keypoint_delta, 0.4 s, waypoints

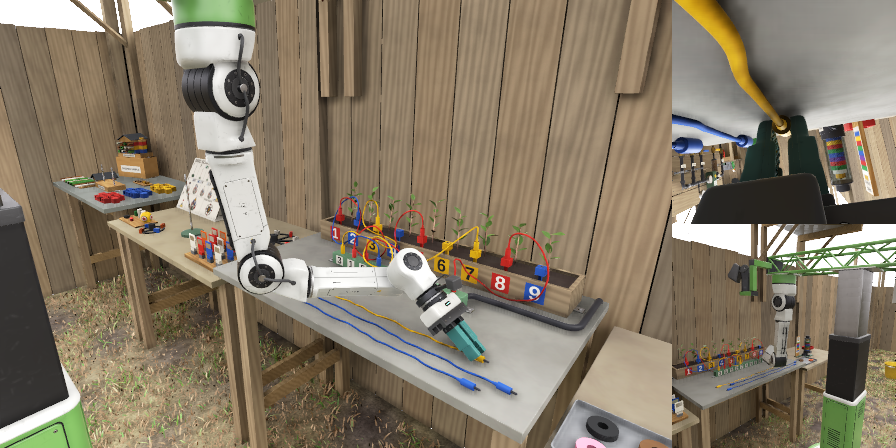R 284 519 731, 57 61 -55, 70 0 72, 12. Base. Camera 538, 0 30 95, 100 2 0

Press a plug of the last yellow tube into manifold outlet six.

R489397514507508517492505499 B500500500
